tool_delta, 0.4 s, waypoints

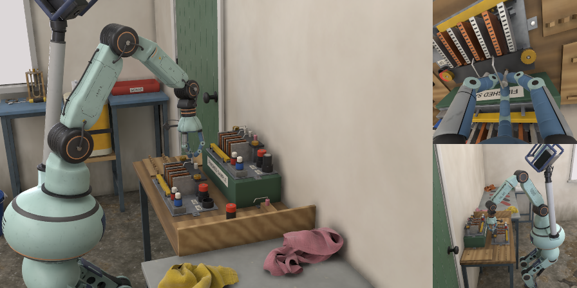R -105 672 1827, 6 99 -14, 49 10 87, 9, tips 0 -12 147, 10 6 146, -12 7 146. Base. Camera 782, 0 33 94, 100 1 0

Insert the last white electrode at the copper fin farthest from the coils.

R502500511500500500491t500508496i491494495m508494495 B500500500
